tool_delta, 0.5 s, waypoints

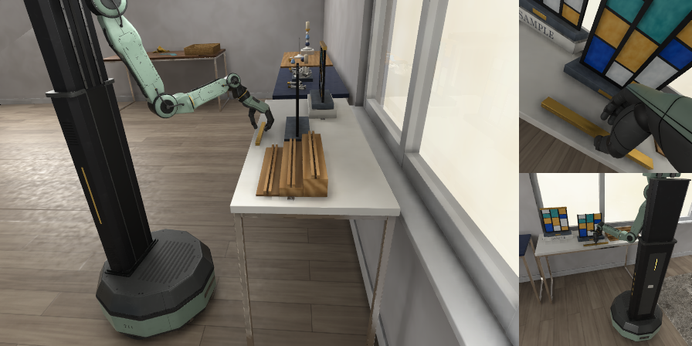R -19 538 1546, 1 100 9, 99 0 -12, 35, tips 19 29 148, 27 83 150, 5 84 150, -16 84 145. Base. Camera 1381, -2 46 89, 100 5 0

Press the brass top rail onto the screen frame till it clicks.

R497500522500500500486t500507500i500493500m500491500r500493500 B500500500
